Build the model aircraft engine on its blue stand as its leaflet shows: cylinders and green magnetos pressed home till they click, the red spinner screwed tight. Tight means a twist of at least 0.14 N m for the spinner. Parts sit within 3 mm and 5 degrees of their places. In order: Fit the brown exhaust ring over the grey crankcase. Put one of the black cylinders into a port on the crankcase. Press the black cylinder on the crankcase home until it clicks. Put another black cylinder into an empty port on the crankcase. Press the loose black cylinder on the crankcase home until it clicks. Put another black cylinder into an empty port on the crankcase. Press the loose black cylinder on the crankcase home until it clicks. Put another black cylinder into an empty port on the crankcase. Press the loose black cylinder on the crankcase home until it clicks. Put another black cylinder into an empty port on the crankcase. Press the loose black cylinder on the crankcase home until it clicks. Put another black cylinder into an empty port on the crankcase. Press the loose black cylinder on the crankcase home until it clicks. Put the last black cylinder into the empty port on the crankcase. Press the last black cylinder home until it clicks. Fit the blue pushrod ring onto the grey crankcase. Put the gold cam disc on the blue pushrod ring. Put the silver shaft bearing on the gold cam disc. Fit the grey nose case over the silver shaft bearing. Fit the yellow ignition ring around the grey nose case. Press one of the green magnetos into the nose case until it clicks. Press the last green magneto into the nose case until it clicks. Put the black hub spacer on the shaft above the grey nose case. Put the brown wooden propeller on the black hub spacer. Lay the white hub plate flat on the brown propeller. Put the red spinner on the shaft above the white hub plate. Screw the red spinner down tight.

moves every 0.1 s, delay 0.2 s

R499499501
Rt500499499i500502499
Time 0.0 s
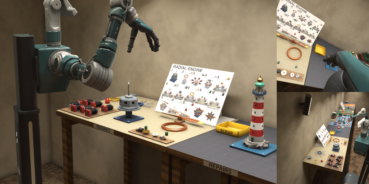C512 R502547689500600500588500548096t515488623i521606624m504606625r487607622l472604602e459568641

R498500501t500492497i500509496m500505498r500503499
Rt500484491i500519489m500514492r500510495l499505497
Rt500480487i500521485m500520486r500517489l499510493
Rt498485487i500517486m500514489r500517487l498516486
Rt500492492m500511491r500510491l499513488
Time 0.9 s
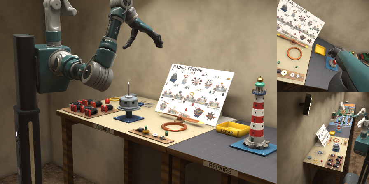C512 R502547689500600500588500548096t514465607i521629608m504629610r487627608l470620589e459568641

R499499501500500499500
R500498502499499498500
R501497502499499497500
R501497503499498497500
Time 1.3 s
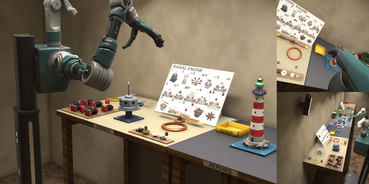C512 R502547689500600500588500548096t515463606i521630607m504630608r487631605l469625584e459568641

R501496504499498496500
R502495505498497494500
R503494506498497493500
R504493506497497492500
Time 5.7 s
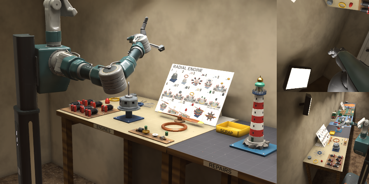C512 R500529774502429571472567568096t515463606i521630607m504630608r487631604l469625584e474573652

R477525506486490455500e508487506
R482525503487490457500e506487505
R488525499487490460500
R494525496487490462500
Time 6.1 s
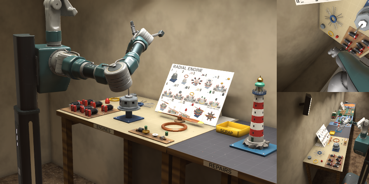C512 R488541777455462581510587547096t515463606i521630607m504630608r487631604l469625584e479570656

R498524494486490463500
R502522492486490465500
R506520489485491467500e497480499
R510517487485492470500e492468495
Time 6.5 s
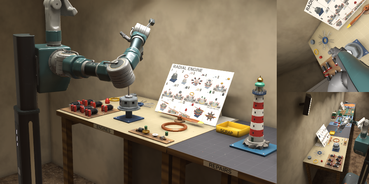C512 R485554776435510575553576536096t515463606i521630607m504630608r487631604l469625584e481567659

R513513484484492471500e494475497
R515511483484493473500e497484500
R516509483484494476500e497487499
R516505482484495478500e497488499
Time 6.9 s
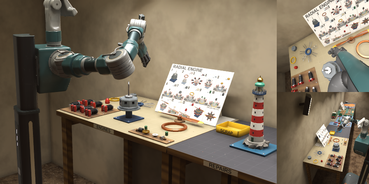C512 R490563769441555560580552530096t515463606i521630607m504630608r487631604l469625584e480558659

R515502481485495479500e497490500
R515500481485496481500e496490498
R514498481486497483500e496492498
R513496482487498485500e496493498
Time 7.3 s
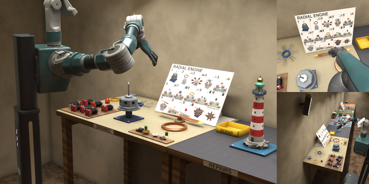C512 R498567761461583540591529528096t515463606i521630607m504630608r487631604l469625584e479552659

R512495482487498487500e496492498
R511494483488498488500e496492499
R509494485489499490500e496494498
R507494487491500491500e496495498
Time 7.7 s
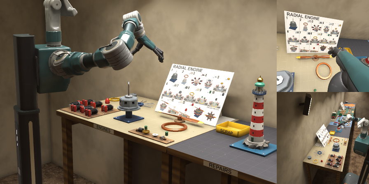C512 R506566752481596521595513527096t515463606i521630607m504630608r487631604l469625584e478548659

R506494489492500493500e497496498
R505495490493499494500e497497498
R504496492494500495500
R502496494496500496500
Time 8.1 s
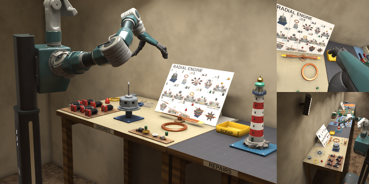C512 R510564745494600507596504527096t515463606i521630607m504630608r487631604l469625584e476545659

R501497496497500498500
R499498498499500499500
hold
hold
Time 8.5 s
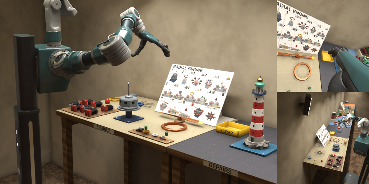C512 R512563742499600500596501527096t515463606i521630607m504630608r487631604l469625584e476544658

hold
hold
hold
R497499501
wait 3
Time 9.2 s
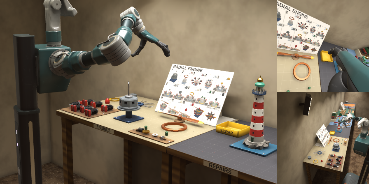C512 R512563742500600500596500527096t515463606i521630607m504630608r487631604l469625584e476545658

R506505501499498500500t500504504i500496503m500497503r500496503l501498503
R514512502499496499500t500507505i500495503m500498501
R523522503500495499500t500502501i500497502m500498501r500498502
R530531503500493499500t500504503i500497502m500498501r500499501
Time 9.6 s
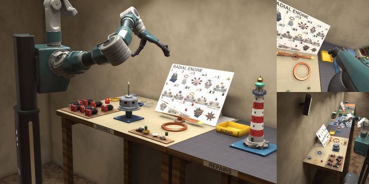C512 R513563742500600500596500528096t515464607i521629608m504630609r487630605l469624584e476545659

R534540503499492499500t500513508i500492505m500495503
R535546503499492499500t500499500i500501500m500501500e503515498
R532550503500492499500m500501500e503513500
R528552503500493499500e503514499
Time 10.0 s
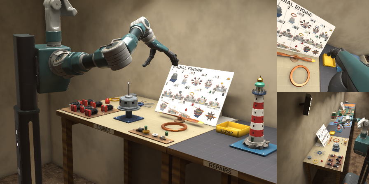C512 R524574743501600499593500536096t515469611i521624611m504627610r487627607l470623586e478550658

R523555502500495499500e504513501
R519558502500496499500
R514559502500496499500
R510559501500497499500
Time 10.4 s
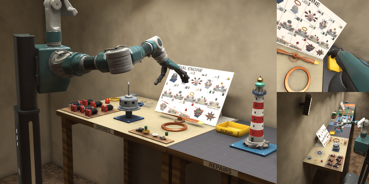C512 R539599744501600498589500546096t515467610i521626610m504627611r487627608l470623586e480555659

R507555501501498499500
R503549501
R501537501500500499500
R499525501
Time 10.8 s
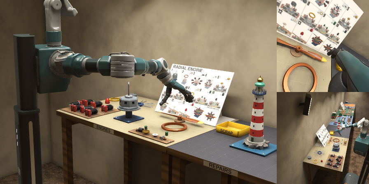C512 R545624745502600498586500550096t515467610i521626610m504627611r487627608l470623586e483561661

R498512500
hold
R499499500
hold
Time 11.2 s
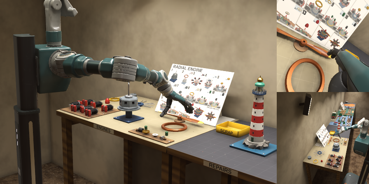C512 R545636745502600498586499551096t515467610i521626610m504627611r487627608l470623586e484565663

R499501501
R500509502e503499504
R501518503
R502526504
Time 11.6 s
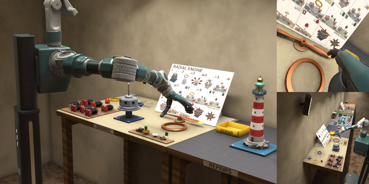C512 R545636745502600498586499550096t515467610i521626610m504627611r487627608l470623586e484565663

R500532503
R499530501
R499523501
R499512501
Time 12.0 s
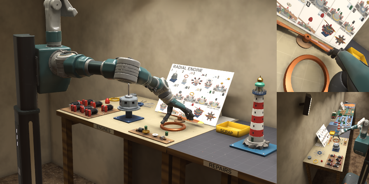C512 R546645746502600498586499550096t515467610i521626610m504627611r487627608l470623586e487567667

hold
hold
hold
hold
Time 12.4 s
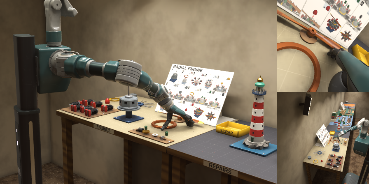C512 R546653746502600498586499551096t515467610i521626610m504627611r487627608l470623586e488569668

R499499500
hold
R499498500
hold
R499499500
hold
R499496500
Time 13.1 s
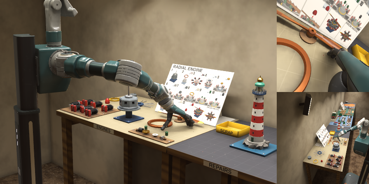C512 R546653746502600498586499551096t515467610i521626610m504627611r487627608l470623586e488569668

R499489501
R498480502
R495472502500499500500
R487471508
R473477519e499491499
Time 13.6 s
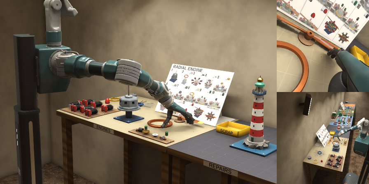C512 R546649746502600498586499550096t515467610i521626610m504627611r487627608l470623586e487568667

R466483525e503492505
R466487525500500500500
R472490520
R480493514
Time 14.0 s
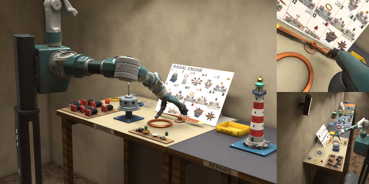C512 R537639753502600498586499551096t515467610i521626610m504627611r487627608l470623586e487564667

R488496508500500500500
R494498504
hold
hold
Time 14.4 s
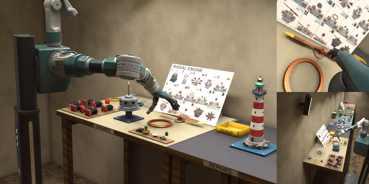C512 R529636759502600498586499551096t515467610i521626610m504627611r487627608l470623586e488564669

hold
R499505502
R500512503
R500521504
R501525504
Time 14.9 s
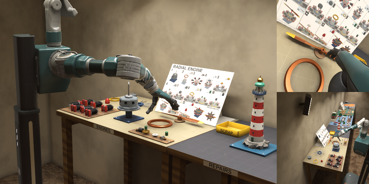C512 R528636759502600498586499551096t515467610i521626610m504627611r487627608l470623586e489564669

R500526503
R499524501
R498520500
R498515500
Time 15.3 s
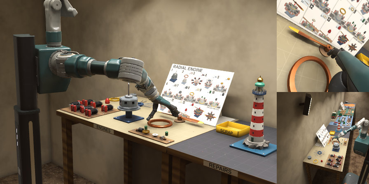C512 R529646761502600498586499551096t515467610i521626610m504627611r487627608l470623586e491568673

R499508500
hold
hold
hold
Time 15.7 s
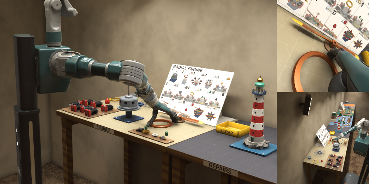C512 R528653761502600498586499551096t515467610i521626610m504627611r487627608l470623586e492571674

R499501500
R499503500
R499499500
Rm500500501
R499499501
hold
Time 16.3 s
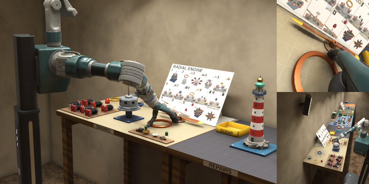C512 R529653761503600499586498551096t515467609i521626610m504627611r487627608l470623586e491571674

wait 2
Ri500499501m500498501
R498498500t500506505i500493505m500493505r500494505l501495505
R498496500t500511508i500488509m500487509r500489509l502490510
R499497500t500511507i500489508m500487509r500488509l501491509
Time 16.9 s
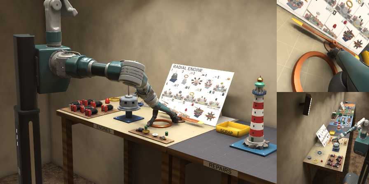C512 R529653761502600498586499551096t515467610i521625611m504627612r487627608l470622587e492571674

Rt500506504i500499500m500493504r500494504l501497503
Rt500495497i500499500m500495502r500496502l500496503
Rt500499498i500492503m500496500r500496502l500495504
Rt500500499i500491505
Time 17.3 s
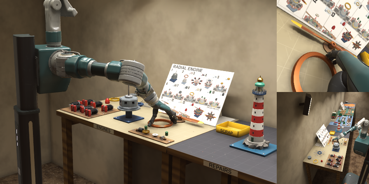C512 R529652761503600499586498551096t515474616i521620616m504620618r488615617l472613596e491570674

Rt500503501m500496501
Ri500496502
Rt500504503i500494503m500495503r500498501l500498501
Rt500503502i500492504
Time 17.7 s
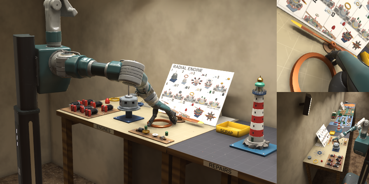C512 R529652761503600499586498551096t515473614i521616618m504618618r488611619l472608600e491570674

Rm500494503r500498501
Rt500502501i499490504
Rt499503501i499489504
hold
Rt499504502i499487505m501494502
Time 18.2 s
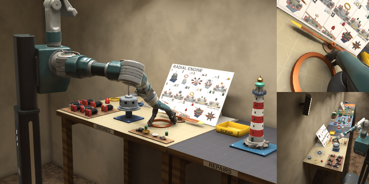C512 R529651761503600499586498551096t516475616i521617618m504618619r488609620l472606601e491570674

hold
Rt499506502i499486505m501493502
hold
Rt499506502i500484506m500492502
hold
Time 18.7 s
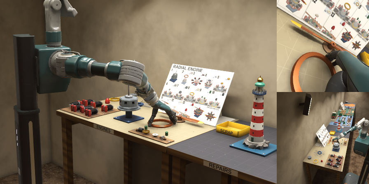C512 R529651761503600499586498551096t515476617i521617618m504617619r488609620l472606601e491570674

R497502500
R497496500
R498487500
R499471501i498483506m500496501
R499457503
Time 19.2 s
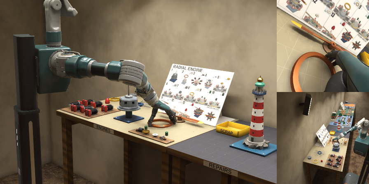C512 R528651761503600499586498551096t515477617i522617618m504615620r488609620l472606601e491570673

R500446506501499501500
R502441511502497502500
R504439518503496503500e500477504
R505441524504495503500t498504501i499483506m501497501e503477510
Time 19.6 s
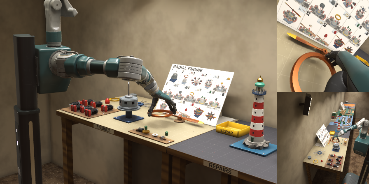C512 R529635762502600499586499551096t515477617i521617618m503614620r488609620l472606601e489564671

R507444530505493504500e505479514
R508448534506492505500
R509453537507492505500
R508461536506492505500
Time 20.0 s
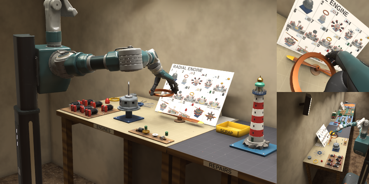C512 R531610772497600505581500558096t515477617i521617618m504614620r488609620l472606601e490555675

R506471528505493504500
R503481519504495503500
R500490509i499482506
hold
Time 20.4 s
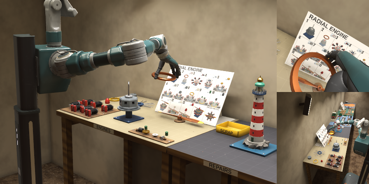C512 R534594785489599512575500566096t515477617i521617618m504614620r488609620l472606601e494550685

hold
R499500500
hold
hold
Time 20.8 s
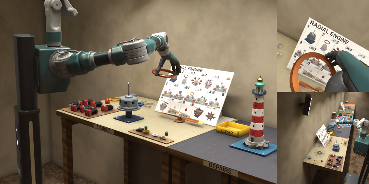C512 R535590789487598514573500569096t515477617i522617618m504614620r488609620l472606601e495550687

R498500500
R498501500
hold
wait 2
B497501500
